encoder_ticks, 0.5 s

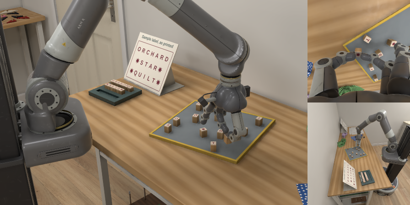R joints 5 28 -18 103 -2 61 -140, 566 -167 74, 0 4 -100, -6 100 4, 11, tips 0 -20 158, 30 106 171, 0 15 160, -30 106 171. Torso joints 679. Base. Camera 45 -1201 748, 24 87 -44, 95 -30 -5
2103,2365,1840,3223,2021,2736,458,11,0,-20,158,30,106,171,0,15,160,-30,106,171,679,0,0,2048

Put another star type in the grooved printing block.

2037,2255,1911,3362,1976,2699,396,0,0,-14,155,30,94,177,0,8,156,-30,98,174,679,0,0,2048
